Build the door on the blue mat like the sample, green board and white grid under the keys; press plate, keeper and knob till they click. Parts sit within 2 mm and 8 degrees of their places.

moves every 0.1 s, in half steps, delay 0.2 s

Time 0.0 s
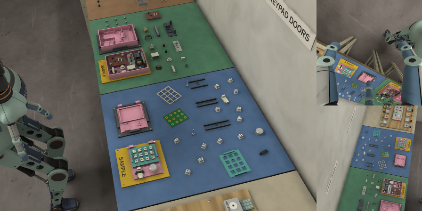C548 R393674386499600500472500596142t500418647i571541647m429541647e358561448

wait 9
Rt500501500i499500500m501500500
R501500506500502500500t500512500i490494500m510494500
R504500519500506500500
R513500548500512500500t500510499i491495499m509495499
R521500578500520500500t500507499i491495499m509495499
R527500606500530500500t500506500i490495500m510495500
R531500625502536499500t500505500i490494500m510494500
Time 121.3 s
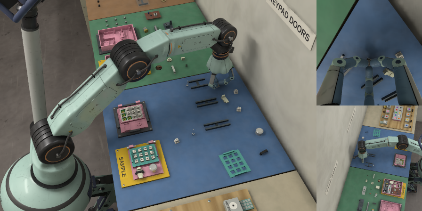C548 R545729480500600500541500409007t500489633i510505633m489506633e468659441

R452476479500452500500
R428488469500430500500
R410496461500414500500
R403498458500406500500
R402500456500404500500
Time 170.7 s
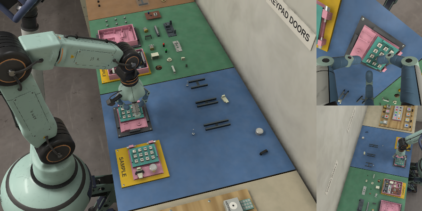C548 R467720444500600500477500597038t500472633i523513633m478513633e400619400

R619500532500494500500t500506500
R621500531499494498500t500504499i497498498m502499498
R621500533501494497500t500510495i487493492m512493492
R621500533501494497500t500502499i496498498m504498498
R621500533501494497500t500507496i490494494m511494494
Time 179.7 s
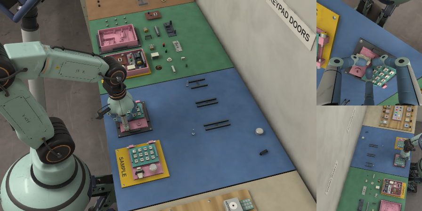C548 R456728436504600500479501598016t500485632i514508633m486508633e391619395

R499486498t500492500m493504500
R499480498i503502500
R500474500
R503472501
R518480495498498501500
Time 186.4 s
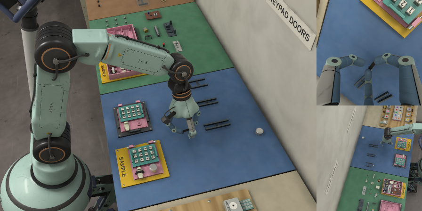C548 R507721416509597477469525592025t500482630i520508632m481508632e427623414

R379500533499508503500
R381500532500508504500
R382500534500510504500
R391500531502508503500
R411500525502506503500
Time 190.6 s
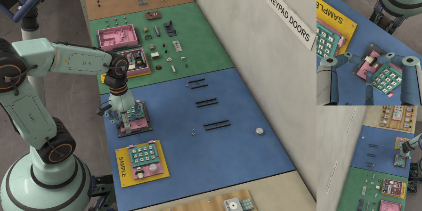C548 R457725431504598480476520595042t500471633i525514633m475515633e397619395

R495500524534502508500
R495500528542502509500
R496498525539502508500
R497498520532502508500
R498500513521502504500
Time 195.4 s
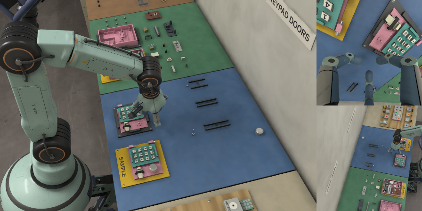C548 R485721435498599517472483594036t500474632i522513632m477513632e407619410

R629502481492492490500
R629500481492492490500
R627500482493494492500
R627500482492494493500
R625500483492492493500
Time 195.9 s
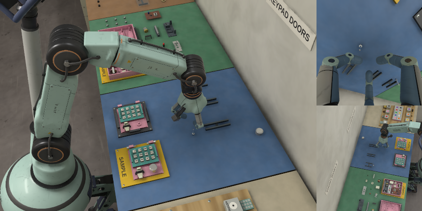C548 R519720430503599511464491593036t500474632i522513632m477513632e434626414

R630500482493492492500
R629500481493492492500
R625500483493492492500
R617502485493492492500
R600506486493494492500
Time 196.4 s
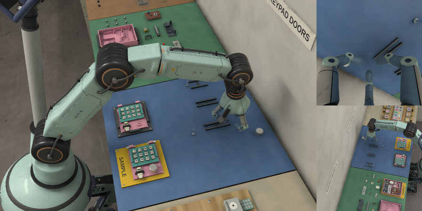C548 R554721424506600504457499590036t500474632i522513632m477513632e461643416

R572512490494496494500
R541524495
R518534499
R507530501
R503524501
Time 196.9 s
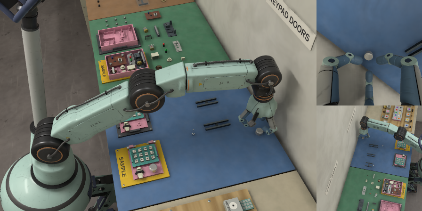C548 R573725421510600500454504588036t500474632i522513632m477513632e480667415

R500514500
hold
hold
R500510500
R502520499
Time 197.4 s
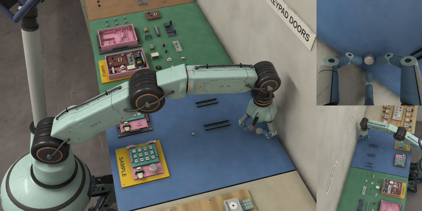C548 R574729421510599500454504588036t500474632i522513632m477513632e481668416

R502520499
R500514500
R500508500
R500504500
hold
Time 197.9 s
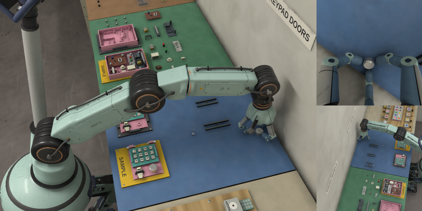C548 R574733421510599500454504588036t500474632i522513632m477513632e481668416

hold
Rt500505500i496498500m504498500
hold
R500502500i496498500m504498500
Rt500503500i496498500m504498500
Rt500503500i496498500m504498500
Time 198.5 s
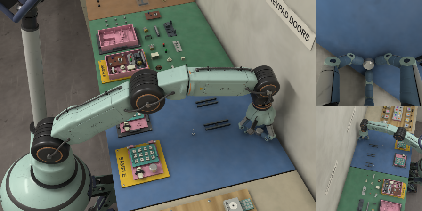C548 R574733421510599500454504588030t500478632i520511632m480512632e481668416

Rt500503500i496498500m504498500
Rt500499500i499500500m501500500
Rt500500499i497498498m503498498
Rt500503497i495497496m506496496
Rt500505497i493496495m507496495
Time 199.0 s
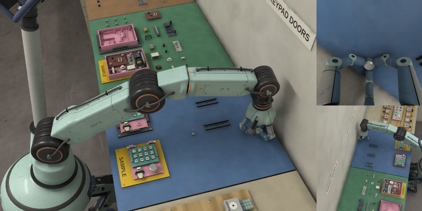C548 R574733421510599500454504588023t500480633i516510633m483510633e481668416

R500498500i494497496
R500490500
R500478500
R498466501
R494456501
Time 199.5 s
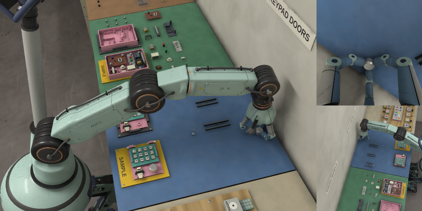C548 R574732421510599500454504588021t500481632i516509632m484509632e481668416

R476456502500502500500
R453460506500504500500
R423474511500508500500
R400488514500512500500
R385496516501514502500
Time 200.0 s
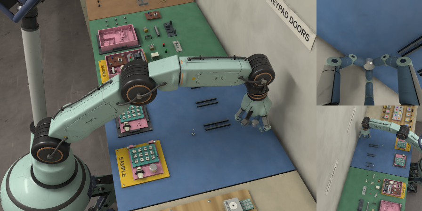C548 R567722422511599500456505590021t500481632i516509632m484509632e475659416

R378500515501514502500
R375502515499512503500
R378500515499512503500
R380500514499514503500
R378502515499514503500i494496496m505496497
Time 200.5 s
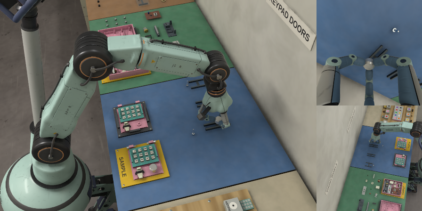C548 R535721427511599499467505594021t500481632i516509632m484509632e448633416

R378502515500514504500
R379502517502514503500
R376500516499512503500
R378500515499512503500
R378500515500514504500
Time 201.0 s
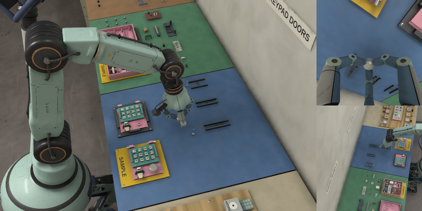C548 R502721431511599498480504598021t500481632i516508632m484509632e421621413

R385500516500514504500
R400502514499510503500
R421502510501508502500
R453510506
R479518503499502503500
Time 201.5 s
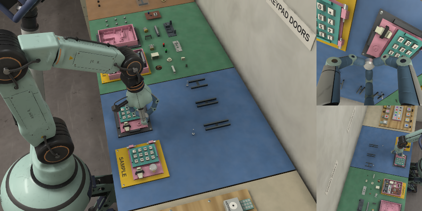C548 R472721435511599496491505599021t500481632i516508632m484509632e398618402

R493522504t500503498i495497497m504497498
R498520501t500502499i496498498m503498499
R500512500501500502500
Rm503497498
hold
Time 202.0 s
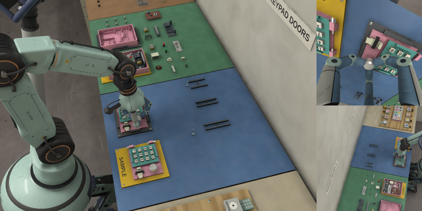C548 R467725436510599496492505600022t500480632i516509632m483509632e396619399

hold
R501504497502500495500
R502508495503498489500
R502508495
R501508497
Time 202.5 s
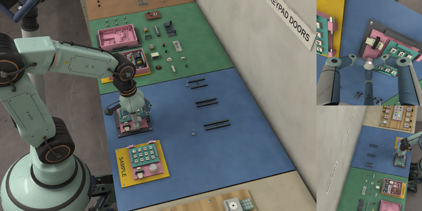C548 R468726435512599497492504600022t500480632i516509632m483509632e396619399

R502508499
R500508500
R500506500
R500504500
hold
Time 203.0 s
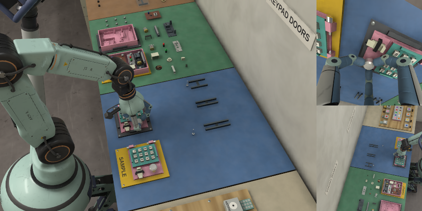C548 R468728435514599498492503600022t500480632i516509632m483508632e396619399

hold
Rt500502499i498498498m503498498
Rt500501500i499499500m501499500
Rt500499500i501501500m499501500
Rt500497500i503502500m497502500
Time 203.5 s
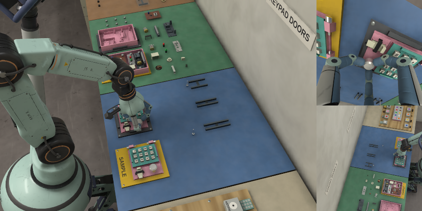C548 R468729435514599498492503600022t500480632i516509632m483509632e396619399

Rt500495500i504503500m496502500
Rt500492500i508504500m493504500
Rt500495500i506504500m495504500
hold
hold
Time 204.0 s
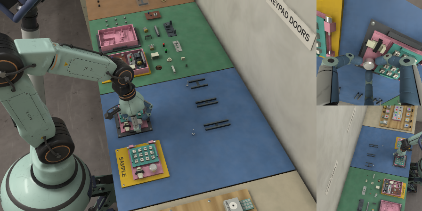C548 R468729435514599498492503600036t500473632i522512632m477512633e396619399

R500496500i501500501
R500492500
R500488500
R500484500
R496484497501500502500
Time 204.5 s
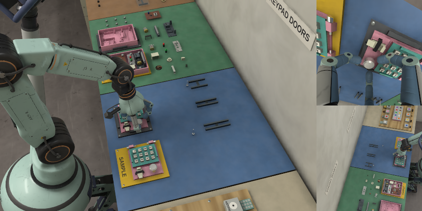C548 R468727435514599498492503600040t500472632i525514633m476514633e395619399

R492486493501500506500
R483492486501502513500
R476498481502500520500
R480500484503500517500
R487500489501500511500
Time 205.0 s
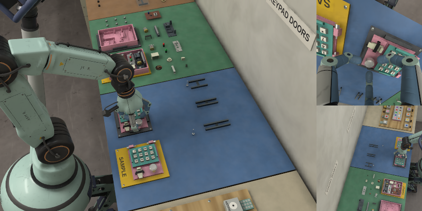C548 R465724433508600499492502600040t500472632i525514633m476514633e393619399

R493500495501500506500
R497500499
hold
hold
R502504499
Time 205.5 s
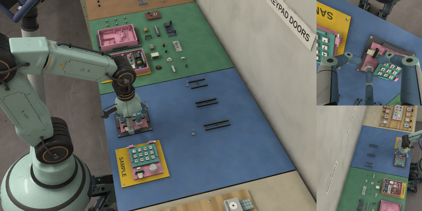C548 R462724431500600500492500600040t500472632i525514633m476514633e392619401

R502508499
R500508500
R500506500
R500508500
R500510500
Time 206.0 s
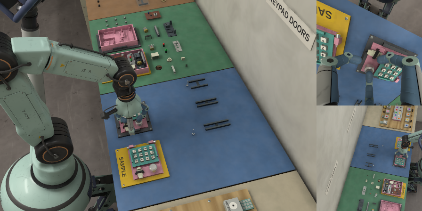C548 R462726431500600500492500600040t500472632i525514633m476514633e393619402

R500510500
R500512500
R500514500498500501500m499501503
R497514499m498501504
R497512499m497501506
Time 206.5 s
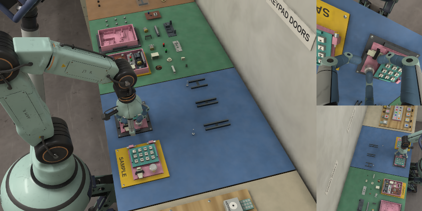C548 R463727431501600500492500600039t500472632i525514633m478513629e394618402

Rm496502507
hold
Rm495503508
Rm494503508
R497516499
R497518499m493503508
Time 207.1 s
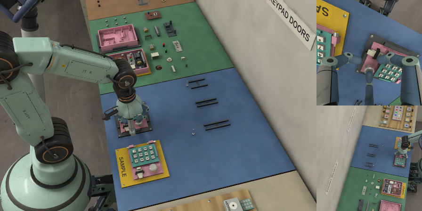C548 R463727431501600500492500600039t500472632i525514633m478513630e394618402

R496520497m492504509
R498522497
Rm491505510
Rm490505511
Rm488506511
hold
Ri499501500m486506512
R495516498
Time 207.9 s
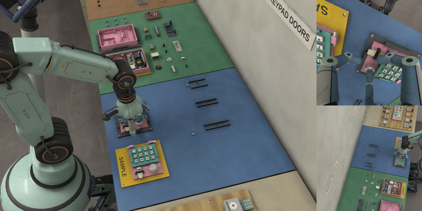C548 R463727431502600501492499600038t500472632i524514633m479513629e394618402

R495508498m485507513
R496504497
R498502497i500499500m486507510
R499498498
R500496500m487507506
Rm488506504
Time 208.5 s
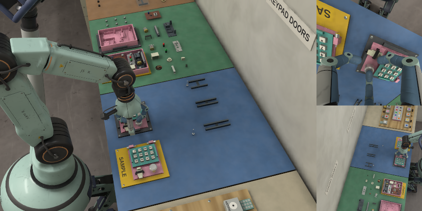C548 R462726431501600501492500600040t500472632i524514633m476514635e392619401

Rm492505502
Rm494503501
Rm496502500
R500502500t500498501i502501500m496502499
R500492500m497502498
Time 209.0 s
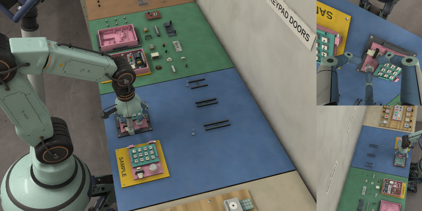C548 R462725431501600500492500600044t500472632i524514633m470517638e392619401

R500478500m499501498
R500464500t500499500m505498497
R500458500m507497497
R500462500
R500472500m503498499
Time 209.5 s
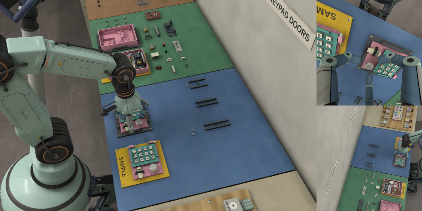C548 R462720431500600500492500600048t500470633i526515633m468518635e390619400

R500486500
R500496500
hold
hold
B498498500
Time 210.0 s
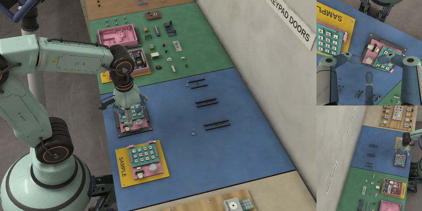C548 R462714431500600500492500600044t500470633i526515633m473515633e387619399

B494491500
B488483500
B482476500
B480472500
B480473500
B483477500
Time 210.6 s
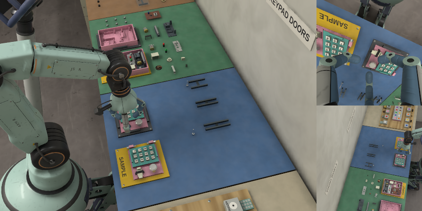C548 R459714424500600499492501600044t500470633i526515633m473515633e384619392

B488484500
B495493500
hold
hold
hold
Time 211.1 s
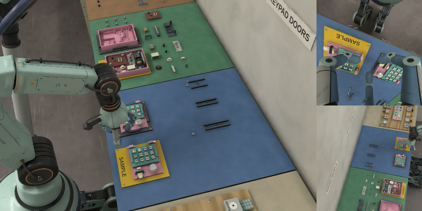C548 R453714411500600500492500600044t500470633i526515633m473515633e379619380

hold
hold
R505500502t500508500i491495500m510494500
R515500503t500510500
R541500507500502500500t500506500i495497500m505497500
R566500511500504500500t500503500i496498500m504498499
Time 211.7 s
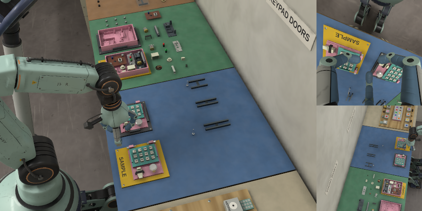C548 R454714412500600500492500600041t500472633i524514633m475514633e380619380

R589500517500506500500t500502500
R605500519500506500500
R612500520502506499500t500501499i496498498m504498498
R616500520501506497500t500505497i492495495m508495495
R615500521499506498500t500501500i501500500m499500500
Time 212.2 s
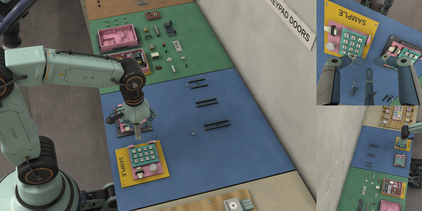C548 R473714415499600499495501600023t500480633i517510633m483510633e398619389

R612500520499506498500
R609500519501506497500
R601502517501506497500
R574512514
R549524509501504497500
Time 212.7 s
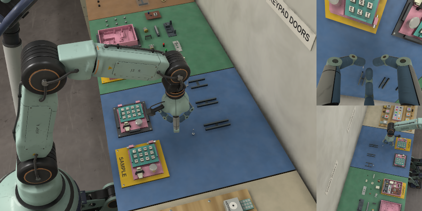C548 R504714421499600500501500600021t500481632i516509632m484509632e425625398

R524534505
R507538501
R500536500
R500526500500500500500
hold
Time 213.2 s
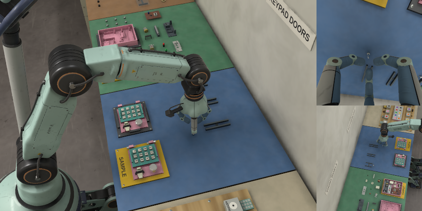C548 R516721423500600500504500600022t500481632i517509633m483509632e436631401

R500504500
hold
hold
R502512499
R502524499
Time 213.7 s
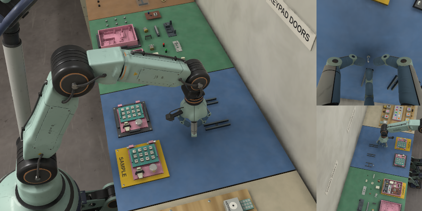C548 R516725423500600500504500600022t500481632i517509633m483509632e437632401

R501524497
R499516498
R500510500
R500506500
hold
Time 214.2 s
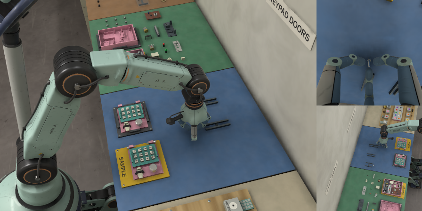C548 R516730422500600500504500600022t500481632i517509633m483509632e439633401

hold
hold
Rt500505500i496498500m504498500
hold
R500502500i496498500m504498500
Rt500504500i496498500m504498500
